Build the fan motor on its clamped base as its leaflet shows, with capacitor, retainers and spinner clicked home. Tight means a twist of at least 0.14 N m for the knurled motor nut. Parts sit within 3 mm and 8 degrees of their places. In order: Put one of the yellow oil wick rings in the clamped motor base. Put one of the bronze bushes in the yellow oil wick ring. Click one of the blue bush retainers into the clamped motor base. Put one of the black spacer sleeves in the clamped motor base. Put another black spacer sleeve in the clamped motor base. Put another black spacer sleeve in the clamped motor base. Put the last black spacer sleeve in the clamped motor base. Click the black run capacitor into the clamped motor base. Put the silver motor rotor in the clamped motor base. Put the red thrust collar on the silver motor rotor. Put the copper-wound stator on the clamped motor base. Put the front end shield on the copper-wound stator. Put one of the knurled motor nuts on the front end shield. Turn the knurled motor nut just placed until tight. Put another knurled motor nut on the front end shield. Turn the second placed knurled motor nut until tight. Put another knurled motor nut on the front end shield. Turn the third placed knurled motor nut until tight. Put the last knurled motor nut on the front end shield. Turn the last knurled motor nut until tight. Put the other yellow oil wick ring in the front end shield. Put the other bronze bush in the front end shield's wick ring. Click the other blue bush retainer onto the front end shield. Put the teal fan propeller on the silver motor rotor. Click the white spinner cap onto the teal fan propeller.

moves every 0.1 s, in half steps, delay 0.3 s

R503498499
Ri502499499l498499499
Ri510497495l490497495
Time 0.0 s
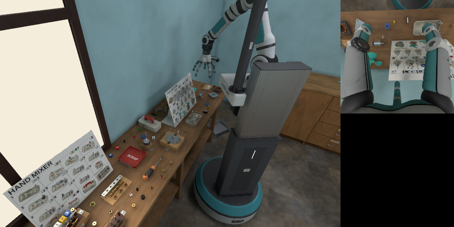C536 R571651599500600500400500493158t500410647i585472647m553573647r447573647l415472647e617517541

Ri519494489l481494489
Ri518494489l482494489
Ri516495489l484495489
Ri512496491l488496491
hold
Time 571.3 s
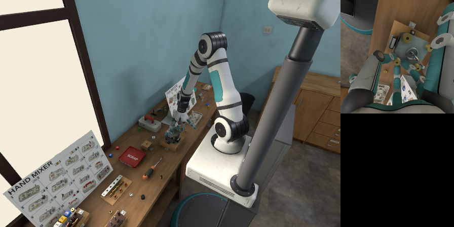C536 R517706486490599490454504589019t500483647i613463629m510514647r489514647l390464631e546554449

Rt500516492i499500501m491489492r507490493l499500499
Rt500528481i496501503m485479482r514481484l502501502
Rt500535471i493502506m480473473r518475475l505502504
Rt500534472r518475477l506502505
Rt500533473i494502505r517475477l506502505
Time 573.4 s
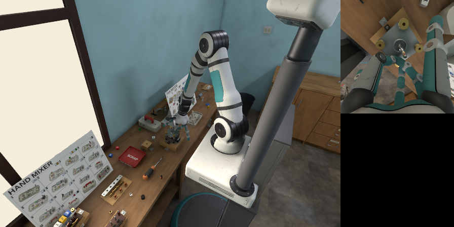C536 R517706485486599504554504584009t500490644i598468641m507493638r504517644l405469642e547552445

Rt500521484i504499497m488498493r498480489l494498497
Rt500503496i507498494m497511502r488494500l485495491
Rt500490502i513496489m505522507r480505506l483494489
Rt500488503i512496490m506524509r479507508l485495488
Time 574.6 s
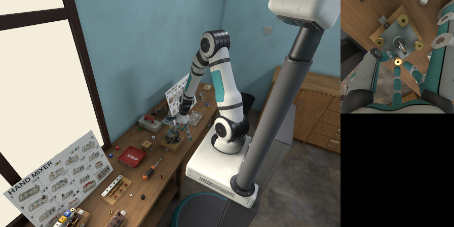C536 R518706485487599504554504584031t500477647i612464630m513520647r486519647l392465634e547551445

R500490500m500499500
Rl496499496
hold
hold
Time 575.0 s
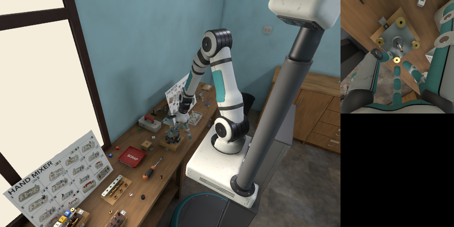C536 R518703485487599504554504584029t500478647i613464629m513518647r487518647l392465634e548550443

R503482499500494500500t500497500m502502500r499502500
R503466499501482498500t500495500m503504500r497504500l496498497
R508460496503464497500
R511460493506448496500l496499496
R517468489506436494500l497499497
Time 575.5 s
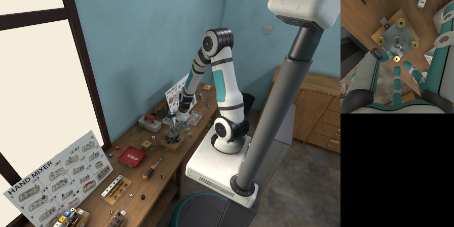C536 R518700485487599504551504586031t500476647i613464629m514519647r486519647l392465634e549549441

R519478488506428494500
R518486489506426494500
R517492489506424494500
R509494493504424493500
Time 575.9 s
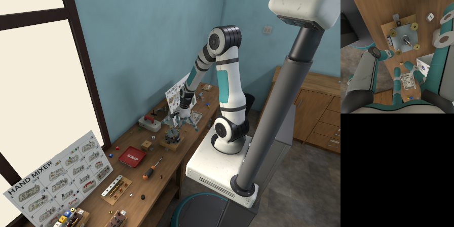C536 R520693483489599503510498599038t500473647i613464629m516522647r484522647l388464630e553545434

R501492498504426493500
R489490501504426493500
R479488505502424494500
R467486510502424494500
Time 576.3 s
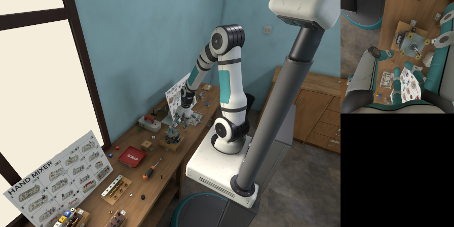C536 R523691482493600502453495588038t500473647i613464629m516522647r484522647l388463629e555544431

R459482515502426494500
R454482516500430494500
R457484515499436496500
R464486513499450497500
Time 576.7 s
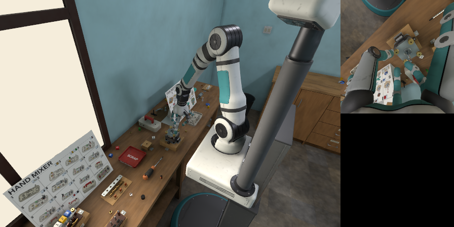C536 R517688483497600501412497547038t500473647i613464629m516522647r484522647l388463629e553544431

R473488510501464498500
R487494506500480500500
R497498501
hold
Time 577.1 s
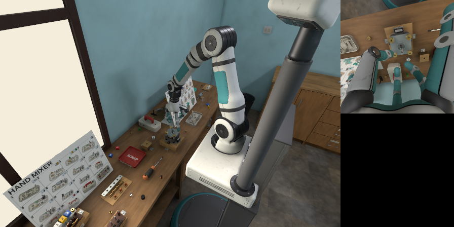C536 R508685487500600500400500505038t500473647i613464629m516522647r484522647l388463629e549545432

hold
B500499500
B500495500
B500490500
B500485500
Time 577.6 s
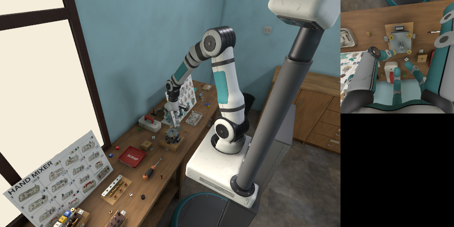C536 R507684487500600500400500499038t500473647i613464629m516522647r484522647l388463629e548546433

B501480500
B501474501
B501469501
B501465500
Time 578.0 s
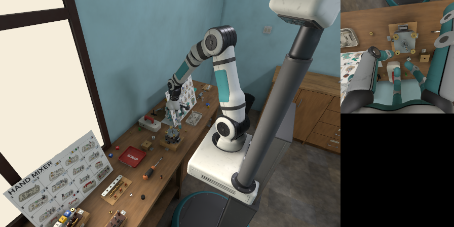C536 R509684491500600500400500499038t500473647i613464629m516522647r484522647l388463629e550546436

B501461500
B501457501
B501452501
B501448501
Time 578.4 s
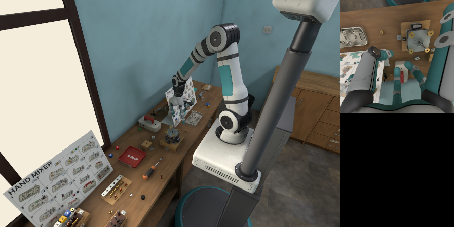C536 R516684504500600500400500499038t500473647i613464629m516522647r484522647l388463629e556546448

B501445501
B501442501
B501439501
B501436500
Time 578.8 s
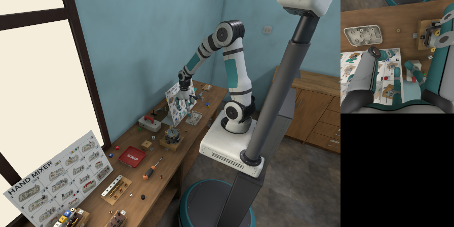C536 R527684522500600500400500499038t500473647i613464629m516522647r484522647l388463629e567546466

B502434500
B502432501
B502430501
B501428501
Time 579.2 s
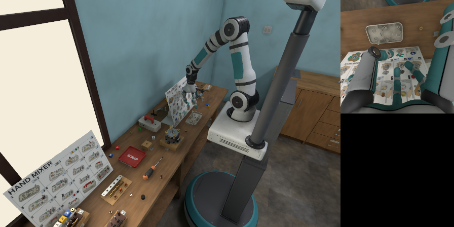C536 R541684546500600500400500499038t500473647i613464629m516522647r484522647l388463629e580546489

B501428501
B502428501
B502428501
B502428501
